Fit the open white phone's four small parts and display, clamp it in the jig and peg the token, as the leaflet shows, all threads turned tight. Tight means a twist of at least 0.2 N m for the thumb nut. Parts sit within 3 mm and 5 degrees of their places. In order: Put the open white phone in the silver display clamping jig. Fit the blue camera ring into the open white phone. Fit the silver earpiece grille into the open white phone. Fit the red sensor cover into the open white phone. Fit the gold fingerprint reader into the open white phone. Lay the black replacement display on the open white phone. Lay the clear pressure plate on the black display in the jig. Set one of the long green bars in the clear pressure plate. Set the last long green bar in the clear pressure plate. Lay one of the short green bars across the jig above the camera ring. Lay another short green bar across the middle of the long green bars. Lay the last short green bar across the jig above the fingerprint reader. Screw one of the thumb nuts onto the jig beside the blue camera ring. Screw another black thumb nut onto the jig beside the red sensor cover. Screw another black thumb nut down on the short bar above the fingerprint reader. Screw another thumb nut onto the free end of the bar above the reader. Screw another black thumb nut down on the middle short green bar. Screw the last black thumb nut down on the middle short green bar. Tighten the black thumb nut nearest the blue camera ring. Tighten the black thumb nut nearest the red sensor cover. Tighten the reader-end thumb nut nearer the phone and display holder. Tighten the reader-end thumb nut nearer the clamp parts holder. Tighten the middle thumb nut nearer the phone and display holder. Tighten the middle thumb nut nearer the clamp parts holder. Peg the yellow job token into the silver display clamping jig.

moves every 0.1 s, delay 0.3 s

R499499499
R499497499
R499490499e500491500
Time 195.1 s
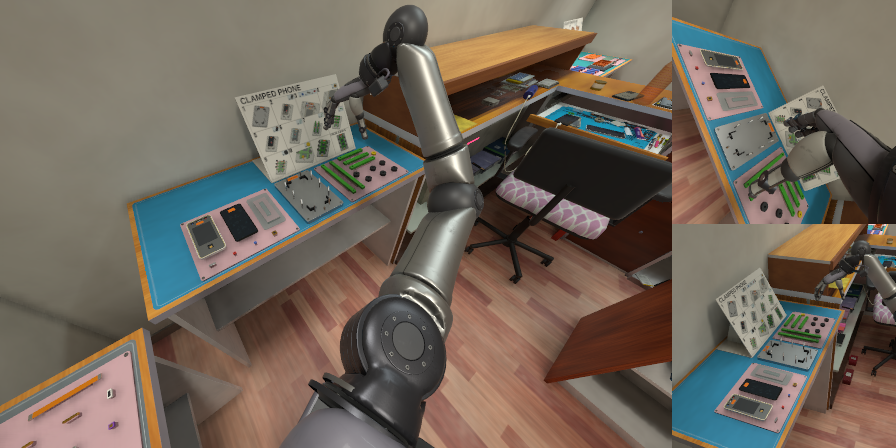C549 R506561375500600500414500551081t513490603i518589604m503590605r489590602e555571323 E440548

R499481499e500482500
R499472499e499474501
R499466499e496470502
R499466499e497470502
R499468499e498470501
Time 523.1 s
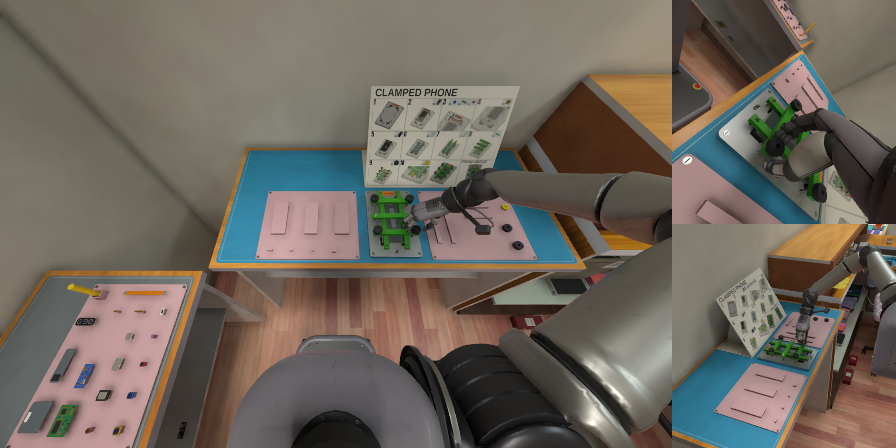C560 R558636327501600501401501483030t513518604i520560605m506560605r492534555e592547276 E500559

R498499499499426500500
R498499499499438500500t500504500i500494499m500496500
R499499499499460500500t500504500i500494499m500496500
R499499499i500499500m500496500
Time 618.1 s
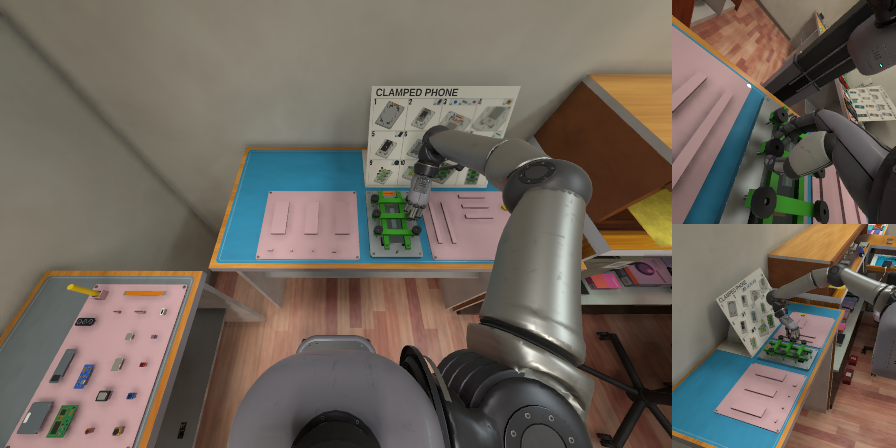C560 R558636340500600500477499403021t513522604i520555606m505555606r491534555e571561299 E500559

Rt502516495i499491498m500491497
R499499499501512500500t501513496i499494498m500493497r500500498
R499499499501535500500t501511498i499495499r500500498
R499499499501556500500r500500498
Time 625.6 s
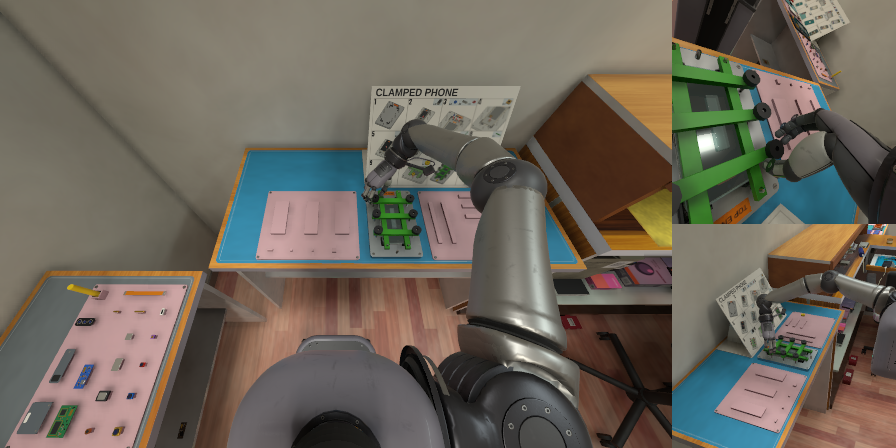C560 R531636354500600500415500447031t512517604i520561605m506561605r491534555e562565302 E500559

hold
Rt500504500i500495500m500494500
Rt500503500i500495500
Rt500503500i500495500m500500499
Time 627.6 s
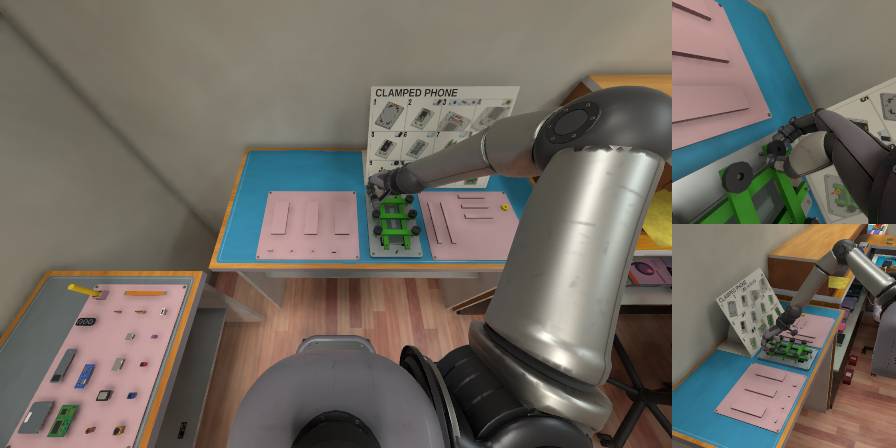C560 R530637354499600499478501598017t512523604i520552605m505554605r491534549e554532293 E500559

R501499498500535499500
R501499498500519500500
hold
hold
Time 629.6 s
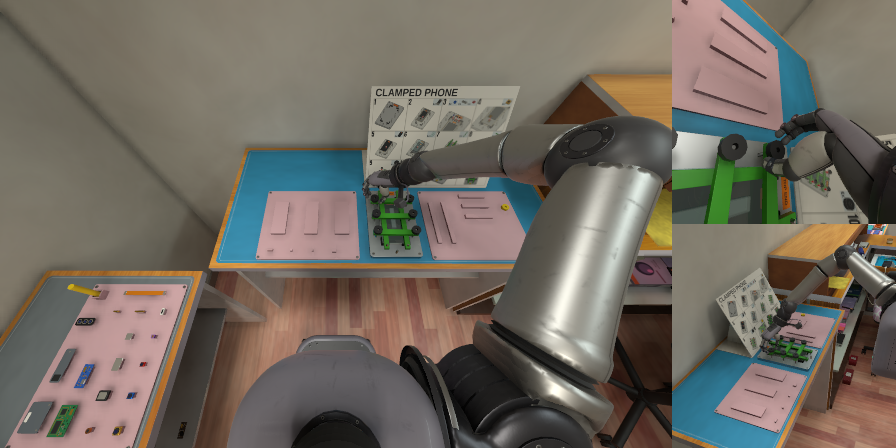C560 R530636354500600500410500544030t513518604i520561605m505561606r491534555e571545293 E500559

R500500498499433500500t499502500i500498500m500496499
R499499498499449500500t499510500i500490500m500494499
R499498498499470500500t500510500i500490500
Rt500504500i500495500m500495500
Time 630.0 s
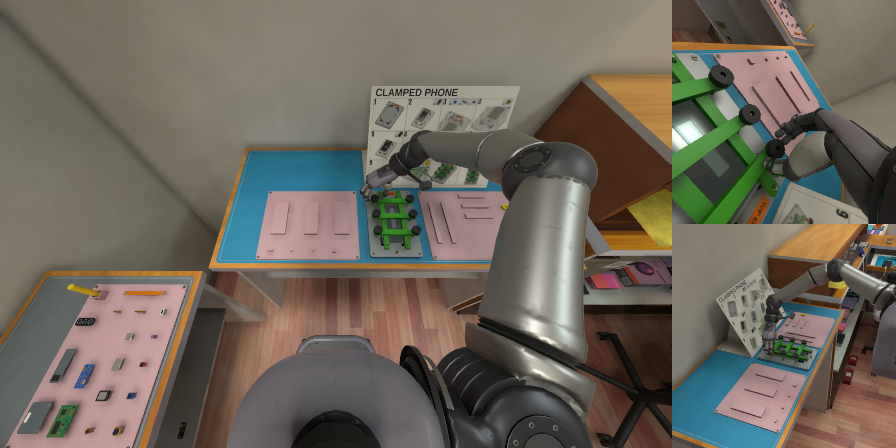C560 R531636354500600501405501470030t513518604i520560605m505560606r491534555e565558300 E500559

Rt500498500i499500500m500496501
Rt500505499i499496499m500499500
R499499499500501500500t502518495i499490497m500495497r500500499
R500499499500512500500t503526491i498487496m500492495r500500497
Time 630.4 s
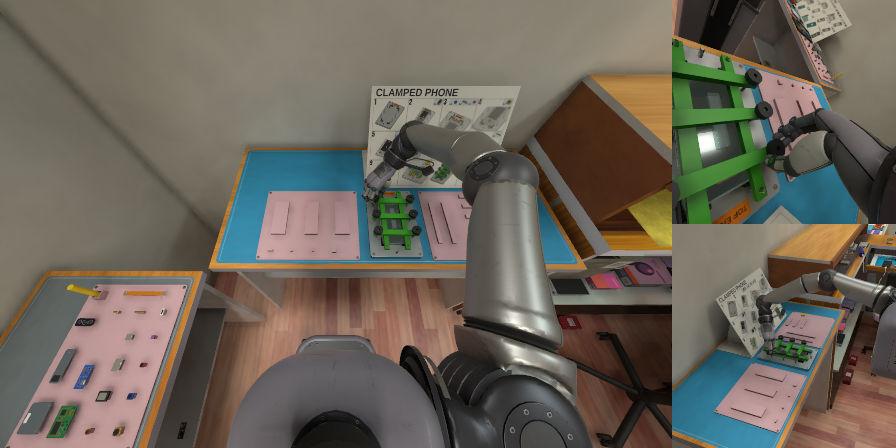C560 R531636354500600500416500446021t512521605i520555606m505555606r491534555e559562303 E500559

R499499499500526500500i498488496
R499499498500538500500i498487496m500491497
R499498498500543500500t504524491m500491496r500500498
R499498499500535500500t505524491m500490496r500500498
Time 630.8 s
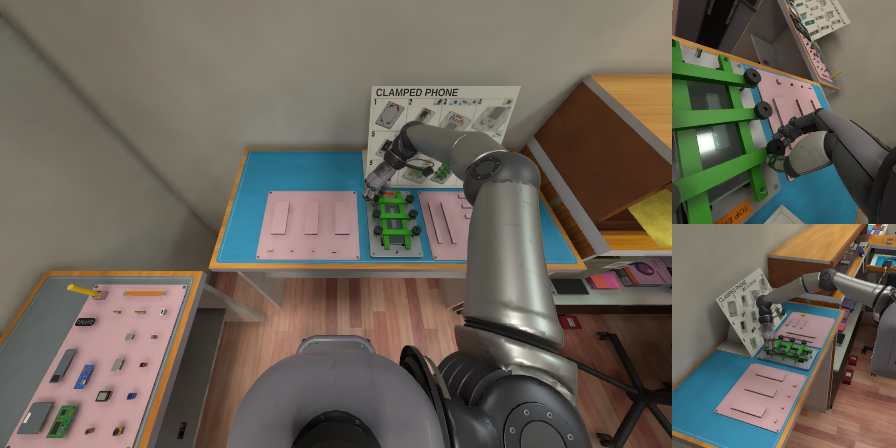C560 R531636354500600500411500455018t511524604i520554606m505554604r491534553e562561302 E500559

Rt507527490i497486495m499488495r500500498
Rt508528488i497485494m499487494r500500498
Rt509529488r500501498
Rr500501498
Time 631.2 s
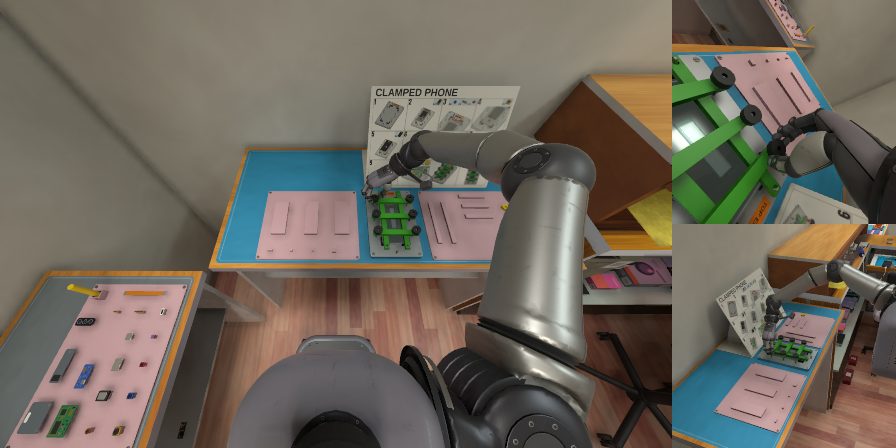C560 R531636354500600500400500493017t509524604i521553606m506555605r491534551e569554298 E500559

Ri496485494
R499499499501509500500
R499499499501530500500t509528489i496486495m499488495r500501499
R499498499500543500500
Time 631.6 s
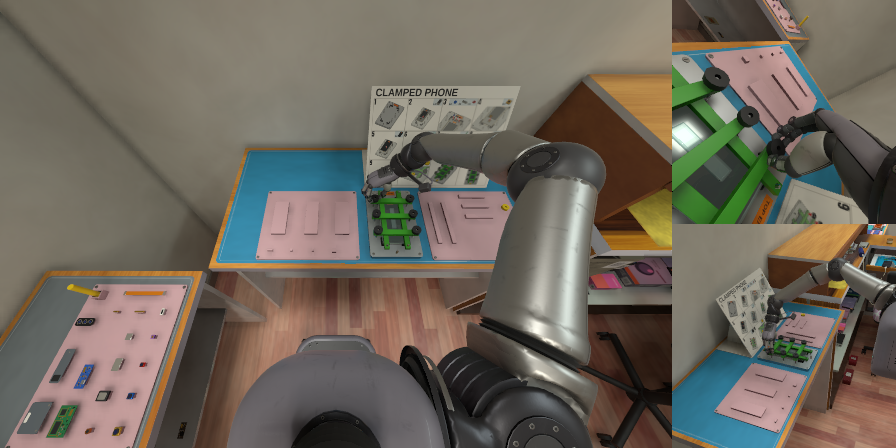C560 R531636354500600500400500495017t510524604i521553605m505554605r491535548e569554297 E500559

R499498498500536500500
hold
R499499499t509526489m500489495r500501499
hold
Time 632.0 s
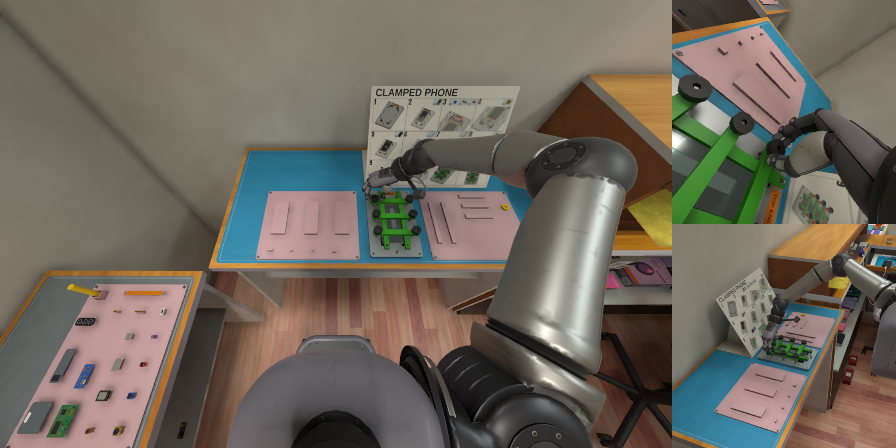C560 R531636354500600500404500529017t511524604i520553606m505554605r491535547e573548294 E500559

Rt509526490
R499499499500501500500
R499499499500508500500
R499499499500516500500
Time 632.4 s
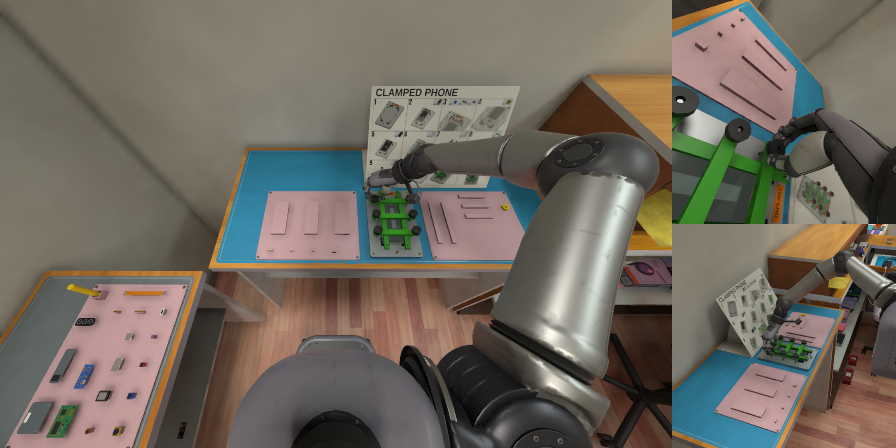C560 R531636354500600500406500535017t511524604i520553606m505554605r491536546e573547293 E500559

R499498499500516500500
R499498499500511500500
hold
hold
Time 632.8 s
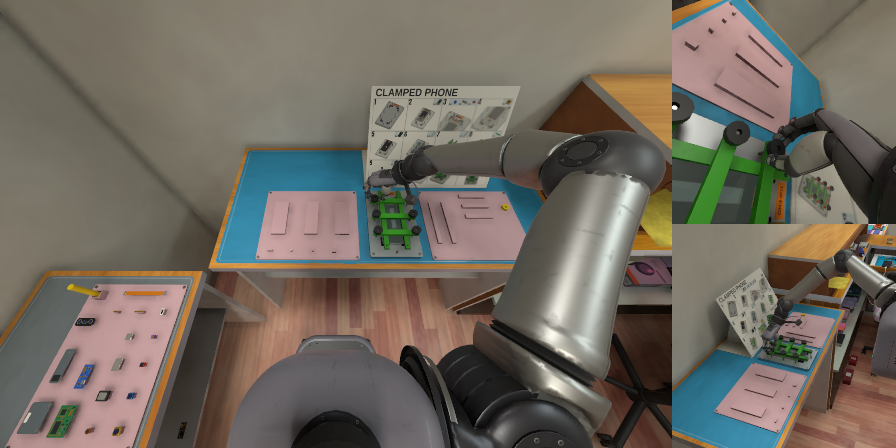C560 R531636354500600500411500546017t511524605i520553606m505554605r491536546e573546292 E500559

hold
R500499500t503523491
Rt501514495i499491497m500493497
Rt500502500i500498500m500499500
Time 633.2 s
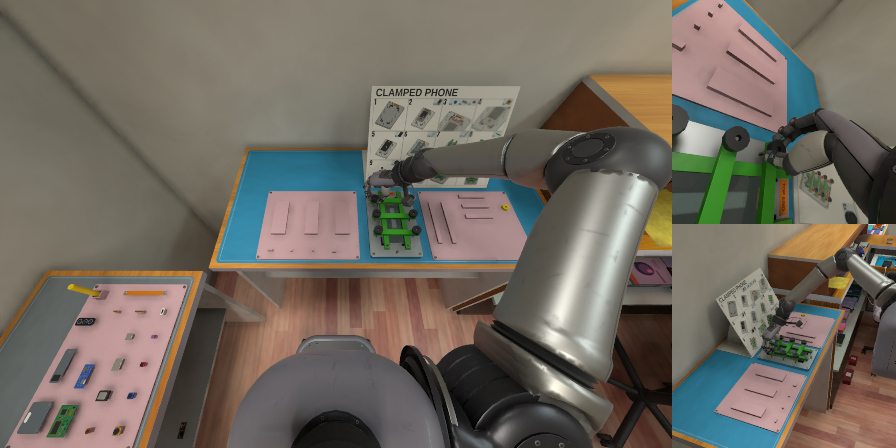C560 R531636354500600500413500550017t516525605i520553606m505555605r491536546e573545292 E500559

Rt500499500i500501500m500501500
Rt500498500i499503500m500502500
R500499500501493499500t500497500i499503500m500503500
R499499500501472499500t499494500i499507500m500506500r500499501e497514508
R499499499500451500500t498495500i500506499r500499504
R499500499500436500500t497497500i500504499m500502500r500499504
R500500499500439500500t497507500i501493500m500492500r500498508
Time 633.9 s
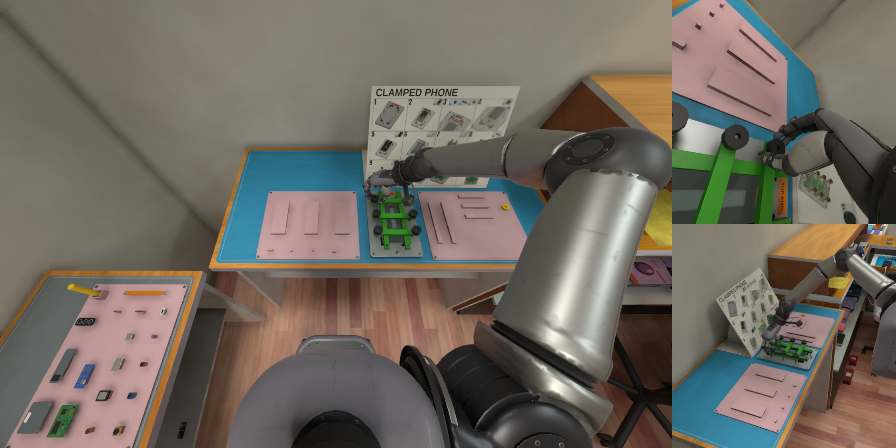C559 R531636354500600501407500536028t516520605i519559606m505560605r491536547e573546293 E500559

R500500499500458500500t498507500i501489500m500488500
R499499498t499507500i500492500m500495500
R499499498499492500500t500504499i499497499m500498499
R500499498t501517495i498493498m500494497r500500499
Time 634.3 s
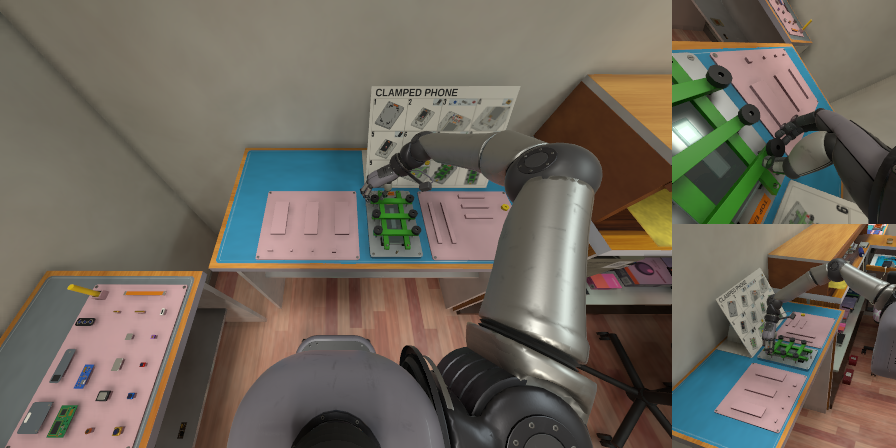C560 R531636354500600501403500476020t513522605i521555606m505555606r491534555e567557299 E500559

Rt502527489i498487495m499488494r500500497
R499499498500506500500t503531486i498484494m499485493
R499498498500519500500i498484494r500500498
R499498499500533500500i498484494m500485493r500500498
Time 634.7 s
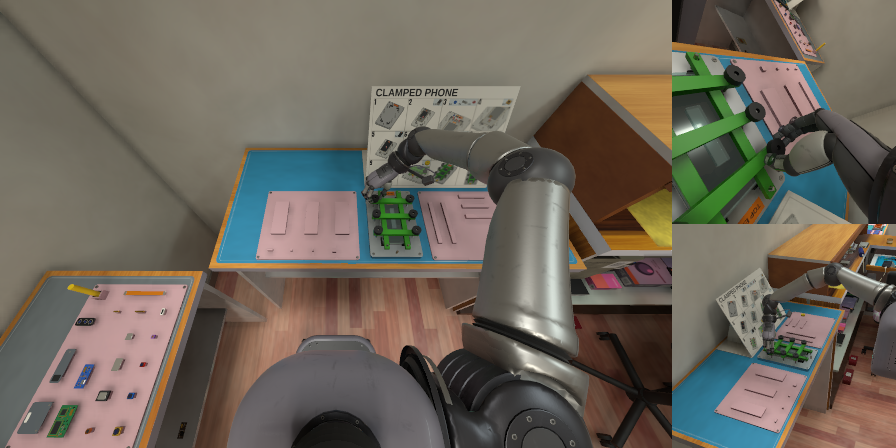C560 R531636354500600500404500472018t514525605i520555606m505555605r491534554e566558300 E500559

R499498499500542500500t502525489i498487495m500486494r500500498
R499498499501540500500t503527489r500500498
R499498500501528500500t506529487i497487495m500483493r500500498
Rt508529487r500501498
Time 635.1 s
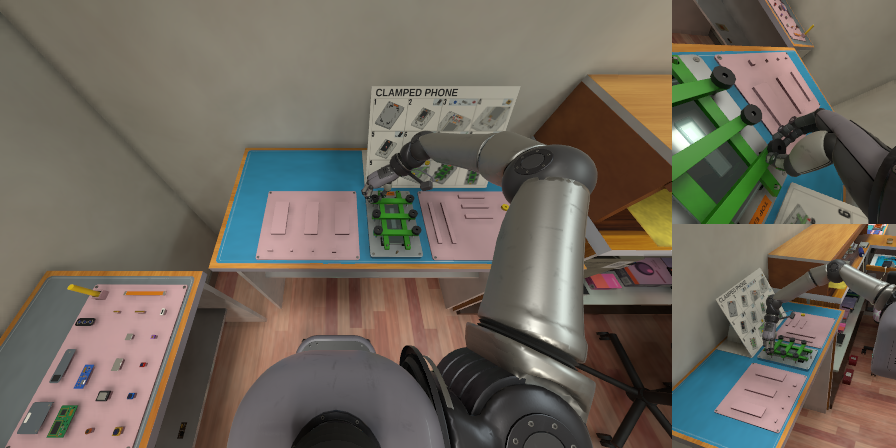C560 R531637354500600500400500506016t510525604i521552605m505556605r491534551e570554297 E500559

Rt510528488i497488496r500501498
Ri497489496r500501498
Rt511527489
R500498501500502500500t511526490m497484493r500501499
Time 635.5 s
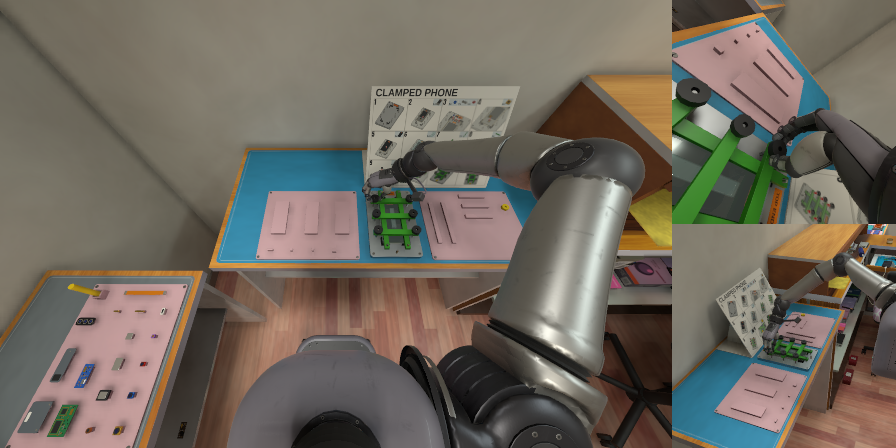C560 R531637354500600500403500524016t508525604i521552605m508556606r491535549e573550294 E500559

R499498501500515500500t512525490i498490497r500501499
R499498501500532500500r500501499
R500498501500534499500
hold
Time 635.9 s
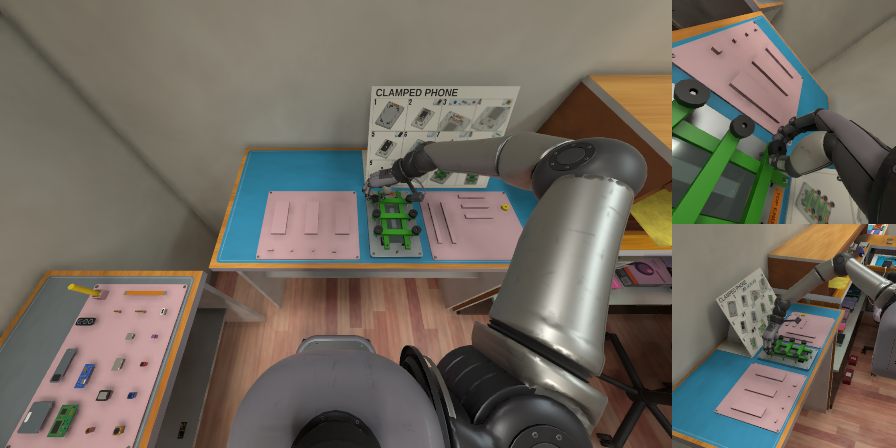C560 R531637354499600500404500528016t510525604i520552605m506556606r491536547e573549294 E500559

hold
Rt512524491i497491497
R501498502501502500500
Rt513523491
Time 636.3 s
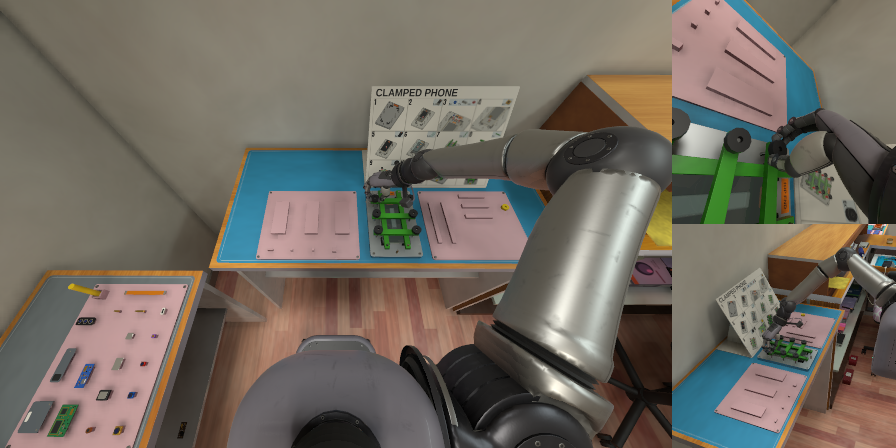C559 R531637354500600500416500554016t509525604i521551605m506557606r491536547e573544292 E500559

Rm499484493
Rt514523491
R500498502500504500500
R500498502500512500500
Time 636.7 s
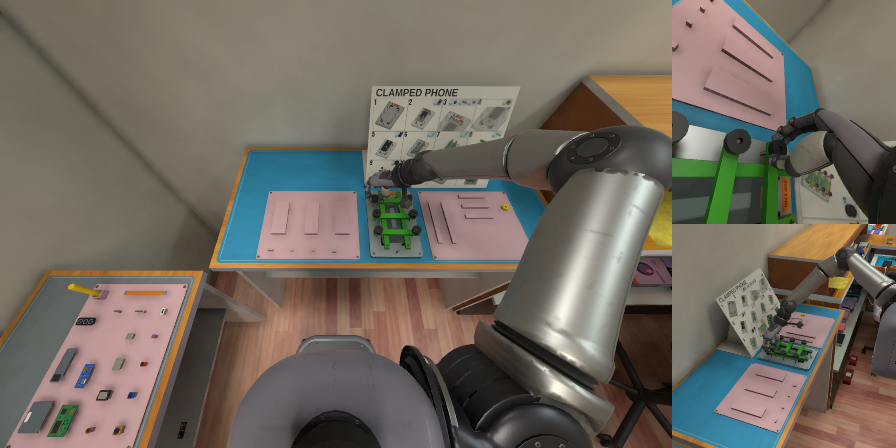C559 R531636354500600500416500554016t509526604i521552605m505557606r491536547e574544292 E500559

R500498502500517499500
R501499503501515499500t506521491i498490496m499482492
R503499503t493514494m500485494
Rt491506498m500488495
Rt492504499m500490496
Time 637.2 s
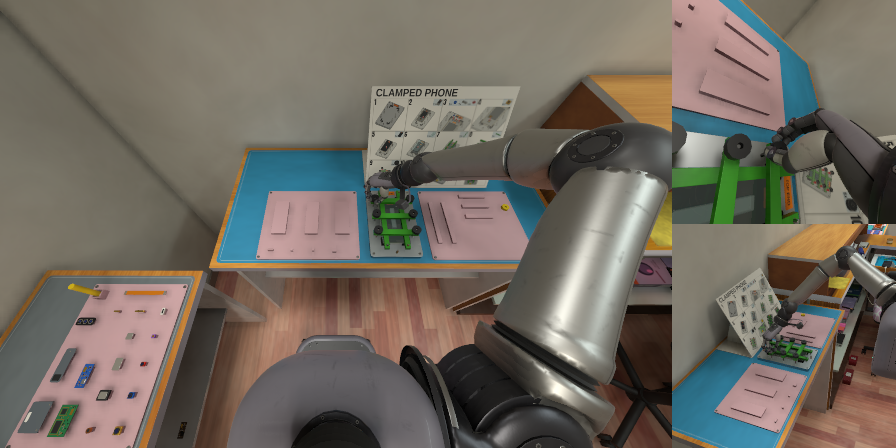C559 R530637353500600499423500563000t524539600i519548604m505555605r491536547e572542292 E500559

Rt492502500i499494498
Rt493501500m500490496
Rt494496502i499497499m500493497r500500501
Rt492486504i500505500m500501499r500499504
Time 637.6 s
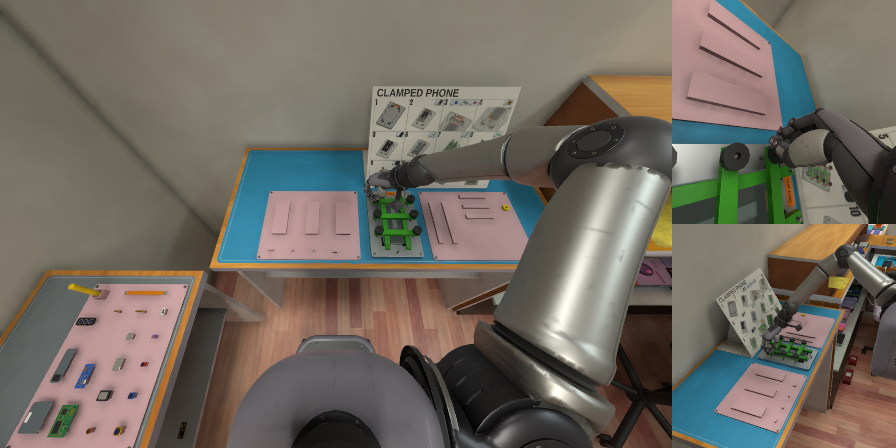C560 R530636354500600500426500568000t524543599i520548604m505553605r491536547e572541292 E500559

Rt491477506i501511501m500506500r500498508
R506499501500498499500t491475506i501511501m500508500
R505500500500482499500t489471506i500508501
R505503501500460499500t487470504m500503500r500500502e507524507
R503504501500441500500t486477501e502535514
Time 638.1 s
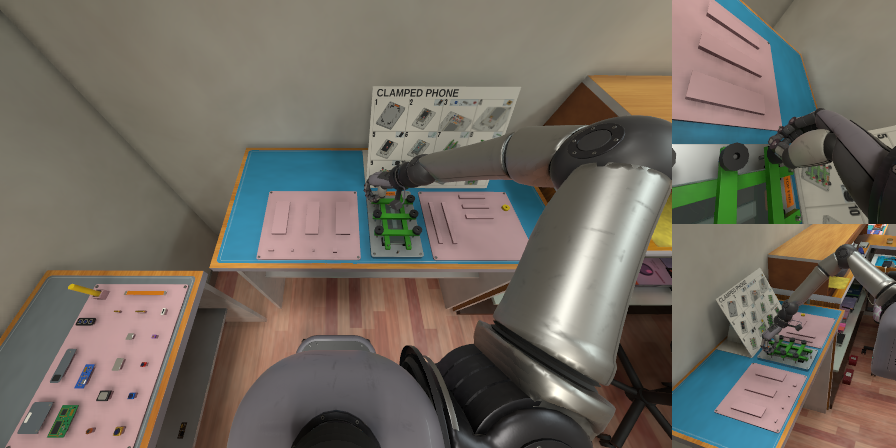C560 R530636354499600500426499568005t524539600i520555605m505556605r491534552e572541291 E500559

R501501501500433500500t495504500i500496500m500497500
R499499499500447500500t500517500i500494500m500489500
R499498498500469500500t503517500i500494500
R500499497500487500500t503508500i500493500m500495500
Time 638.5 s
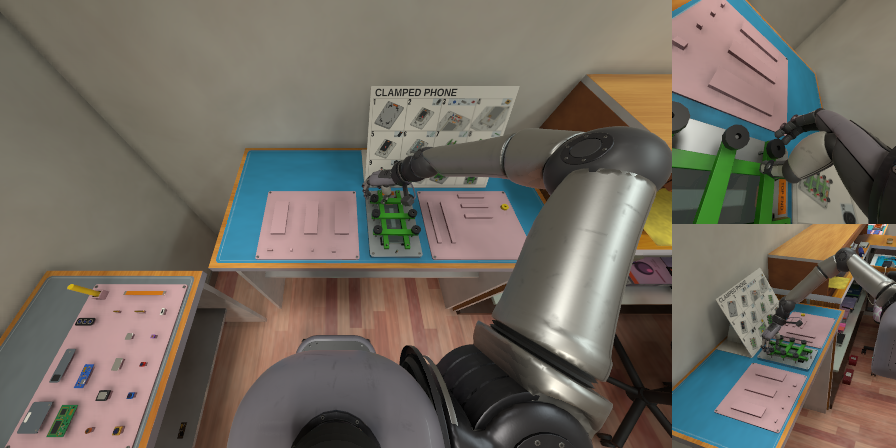C560 R530636354500600500405500531040t510508605i520561606m505561605r491534555e571550295 E500559

R500499497t502504499i499497499m500497499
Rt502516495i499492497m500492496r500500498
R500499498499501500500t503526490i498487495m499486493
R499499498499512500500t504530487i498485494m499484492r500500497
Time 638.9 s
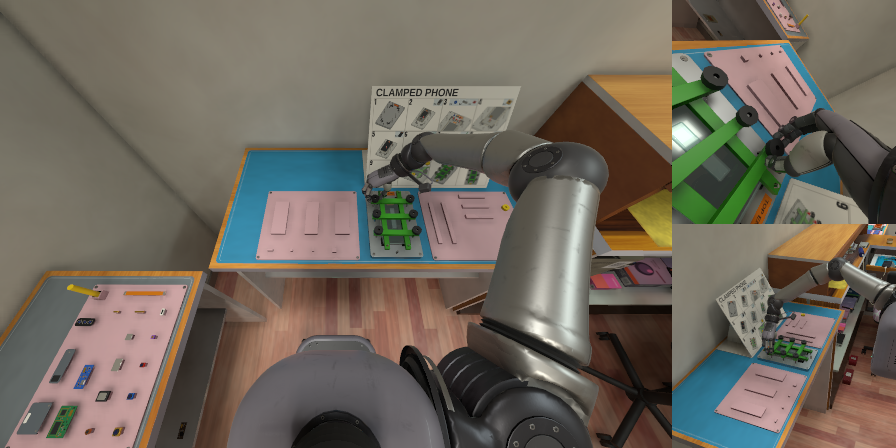C560 R531636354500600501400500494020t512522605i521555606m505555606r491534556e570554297 E500559

R499499498500526500500t505530487i497484494m500483492
R499498498500539500500r500500498
R499498498500544500500r500500498
R500498498500536500500t510529488i497486495m497483492r500500498
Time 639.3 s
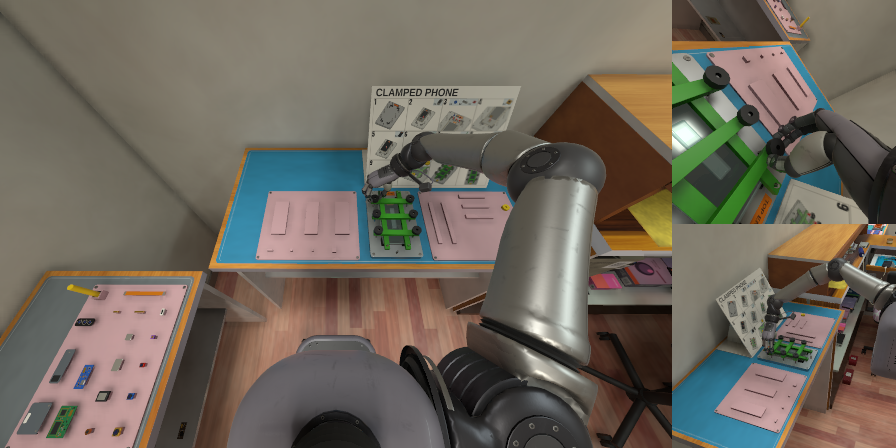C560 R531636354500600500400500499016t509525604i521554605m504554605r491534553e571553296 E500559

Rt513526489i498488496m496485493r500500498
Rt515525491i498490497r500501498
Rt513523491i498492497m498485493r500501498
Rt513521493m499484493r500501498
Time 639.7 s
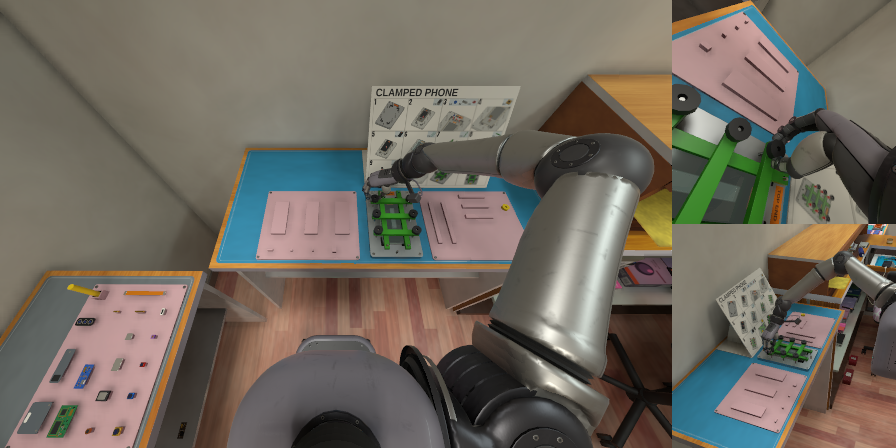C560 R530636354500600500408500540016t504525604i520551605m507555606r491534551e573546293 E500559

Rt512520493r500501498
R500499500500507500500i497490497
R500499500500520500500
R500498500500528500500t511522492i497489496
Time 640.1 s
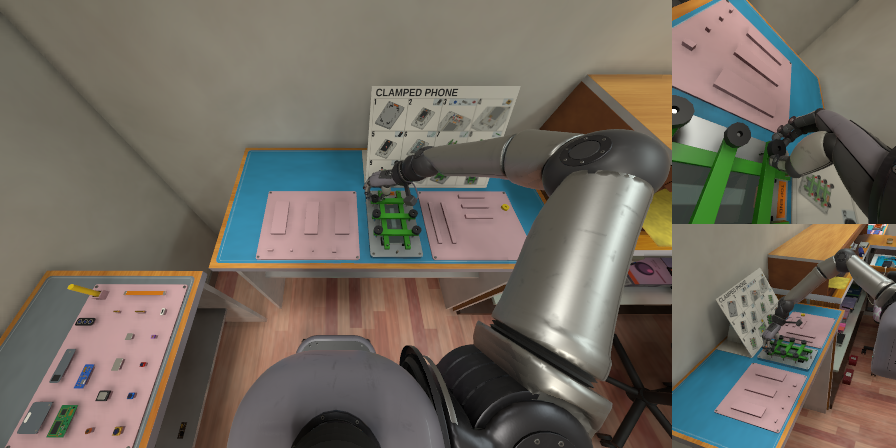C560 R531636354500600500410500544016t508525604i521552605m504555606r491535548e573546293 E500559

R500498500501524500500
hold
Rt514522492i497491497
hold
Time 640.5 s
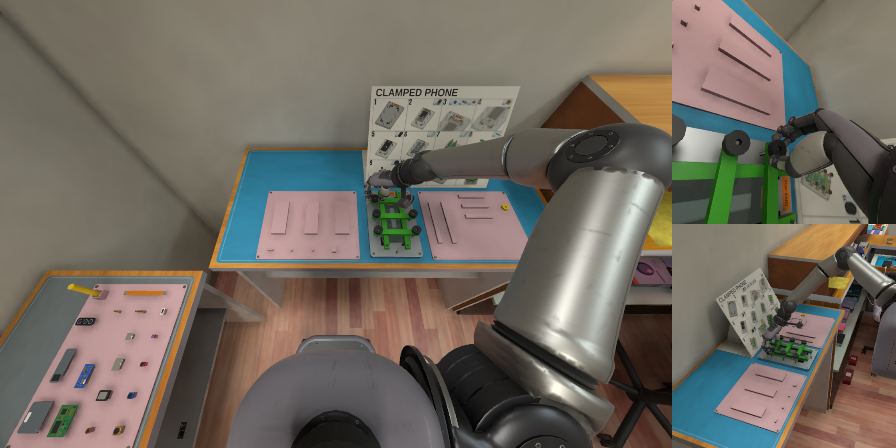C559 R531636354500600500421500562015t507525604i521551605m504555606r491536547e572542292 E500559

R501499502
Rt512519494i497493497m500485494
Rt506508499i499497499m500494498
Rt500499500i500501500m500501500
Rt500498500i500502500m500502500
Rt501497500i500504500m500503500
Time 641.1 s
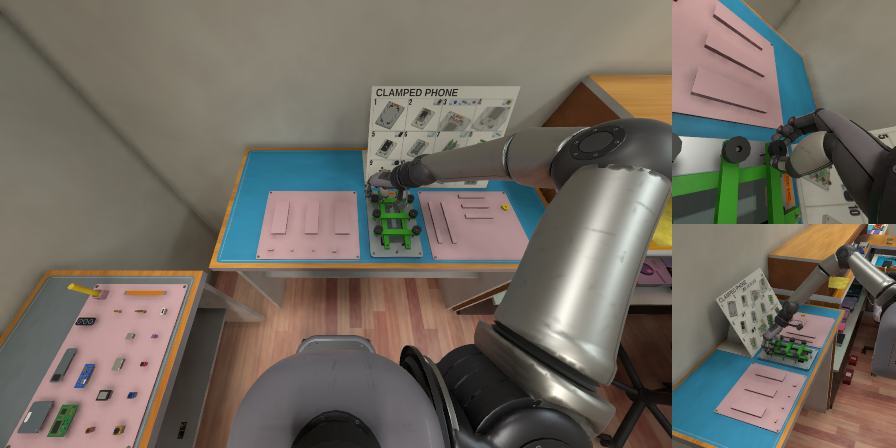C559 R531636354500600500424499565016t506525604i522551605m504556606r491536547e572542292 E500559

R500496501500497499500t501496500i499503500m500504500
R500492499500492499500t503494500i500507500m500505499r500499503
R501488499500486500500t504495500i499507500m500502499r500499504
R504486499500482500500t504497500i498505500r500499504
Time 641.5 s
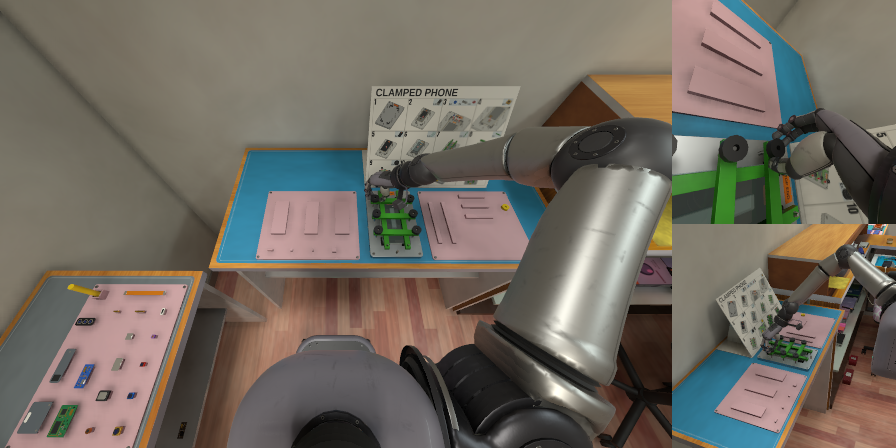C560 R531636354500600500425500566023t506522604i522556605m504559606r491536547e572542291 E500559

R514489499500479500500t503499501i498501500m501500500r500499505
R525493499500478500500t502500500r500499504
R535497499500477500500
R539498499500477500500m500499500r500500502
